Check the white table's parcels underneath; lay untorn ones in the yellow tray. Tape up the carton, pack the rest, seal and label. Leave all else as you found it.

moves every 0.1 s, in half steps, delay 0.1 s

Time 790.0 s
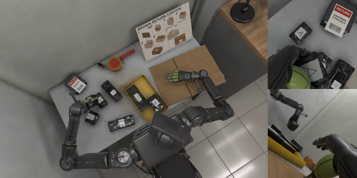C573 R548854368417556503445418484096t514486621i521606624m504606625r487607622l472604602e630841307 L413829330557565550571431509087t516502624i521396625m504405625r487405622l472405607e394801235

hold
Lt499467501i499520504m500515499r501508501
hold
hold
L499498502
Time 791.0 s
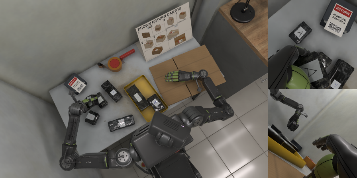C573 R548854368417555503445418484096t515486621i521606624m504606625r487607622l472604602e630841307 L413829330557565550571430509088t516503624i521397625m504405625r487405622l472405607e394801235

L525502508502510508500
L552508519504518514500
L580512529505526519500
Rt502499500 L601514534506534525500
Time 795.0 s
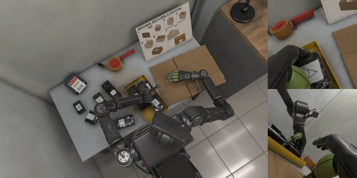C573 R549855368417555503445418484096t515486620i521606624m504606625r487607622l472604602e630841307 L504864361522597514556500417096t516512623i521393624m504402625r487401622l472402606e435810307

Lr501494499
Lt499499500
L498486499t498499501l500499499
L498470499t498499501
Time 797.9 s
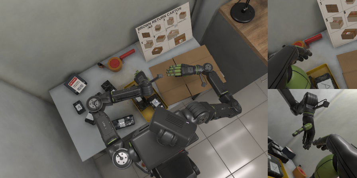C573 R548825368417555503445418484096t515488623i521606624m504606625r487607622l472604602e631813307 L504817361522597514556500417096t515512623i521394624m504394625r488393621l473399604e434772308

R499460497e498460499 L499462497e502462501
R499462497e497460501 L499462497e503460502
R499472497e497466501 L499472497e503468502
R499484497e499480502 L499484497
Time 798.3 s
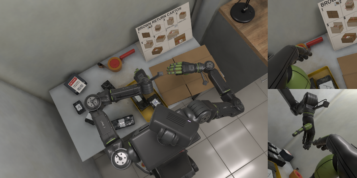C573 R548817368417555503445418484096t515488623i521606624m504606625r487607622l472604602e631804307 L504809361522597514556500417096t515512623i521394624m504394625r488393621l473399604e434763308

Re500496500
hold
hold
hold
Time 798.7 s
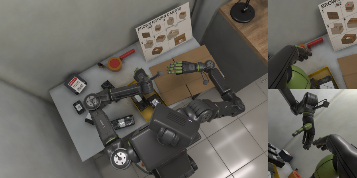C573 R548816368417555503445418484096t515488623i521606624m504606625r487607622l472604602e630802307 L504807361522597514556499417096t515512623i521394624m504394625r488393621l473399604e434761308

hold
B500499500
B498494499
B495487499
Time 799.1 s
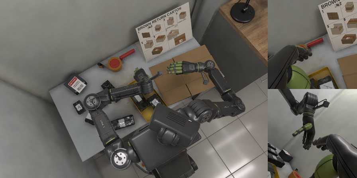C573 R549815368417555503445418484096t515488623i521606624m504606625r487607622l472604602e631802307 L504807361522597514556500417096t515512623i521394624m504394625r488393621l473399604e434761308

B493480498
B491474497
B488469497
B486463497
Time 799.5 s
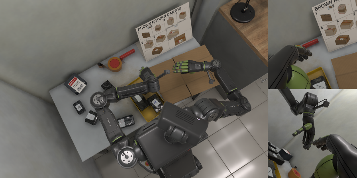C573 R560815370417555504445418485096t515488623i521606624m504606625r487607622l472604602e639802308 L515807363522597514555500417096t515512623i521394624m504394625r488393621l473399604e443761310

B484458496
B483454495
B481451495
B480447495
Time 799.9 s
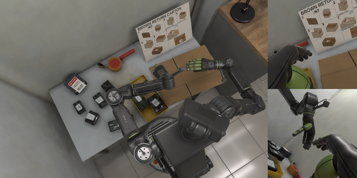C573 R581815373417555505445418485096t515488623i521606624m504606625r487607622l472604602e659802309 L536807366522597514554500416096t515512623i521394624m504394625r488393621l473399604e463761314

B479445494
B479444494
B478443494
B478443494
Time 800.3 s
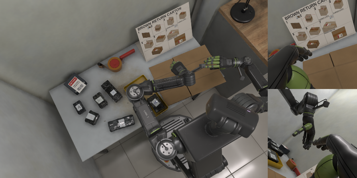C573 R609815376417555506444418486096t515488623i521606624m504606625r487607622l472604602e685802311 L564807370522597513553500415096t515512623i521394624m504394625r488393621l473399604e489761319

B479444494
B480445495
B480447495
B481451495
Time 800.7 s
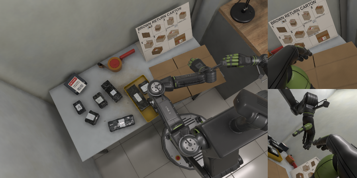C573 R637815379417555507444418487096t515488623i521606624m504606625r487607622l472604602e712802313 L592807374523597513551500414096t515512623i521394624m504394625r488393621l473399604e516761324

B483455495
B485459496
B487464496
B489469497
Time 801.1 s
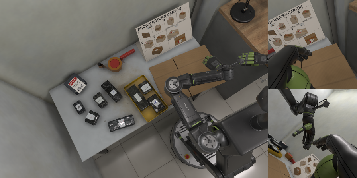C573 R659815380417555509444418488096t515488623i521606624m504606625r487607622l472604602e734802314 L614807376523597513550500413096t515512623i521394624m504394625r488393621l473399604e538761328

B491475498
B493482498
B495488498
hold
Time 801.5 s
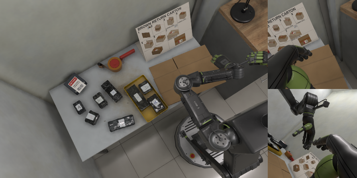C573 R671815381417555509444418488096t515488623i521606624m504606625r487607622l472604602e747802314 L625807377523597512549500413096t515512623i521394624m504394625r488393621l473399604e550761330

hold
hold
hold
hold
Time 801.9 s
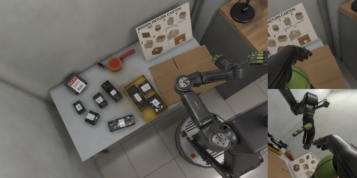C573 R670815381417556509444418488096t515488623i521606624m504606625r487607622l472604602e748802314 L625807377523596513549500413096t515512623i521394624m504394625r488393621l473399604e552761330

hold
hold
hold
hold
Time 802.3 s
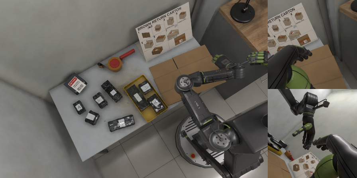C573 R671815382417555509444418488096t515488623i521606624m504606625r487607622l472604602e748802314 L626807377523597512549500413096t515512623i521394624m504394625r488393621l473399604e552761330

Lt503499500i500499500
Lt528482502i501490496m500494499r500498500
Lt554453492i502481490m500481496r499489496l497494497
Lt556424473i504469478m501469489r497481492l494491494
